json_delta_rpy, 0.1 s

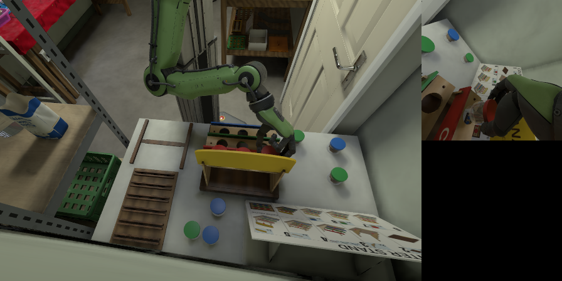R 433 -329 211, 11 -51 -86, 98 19 2, 45, tips 15 16 124, 24 76 126, 6 76 126, -10 42 56. Base. Camera 473 -637 741, -33 40 -85, 82 57 -6

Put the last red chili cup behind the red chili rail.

{"arm": {"position": {"x": -0.5, "y": -0.9, "z": -0.3}, "grip": 0.31}}
